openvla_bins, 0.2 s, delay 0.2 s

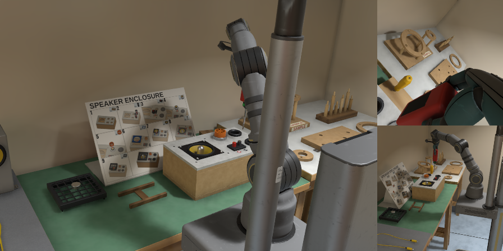R 221 -155 1378, -5 93 37, 77 -20 61, 36, tips 11 13 104, 20 61 106, 5 62 105. Base. Camera 729, 5 -92 -38

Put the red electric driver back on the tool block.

151 145 148 126 139 130 68 128 128 128 128 128 128 128 128 128 128 128 128
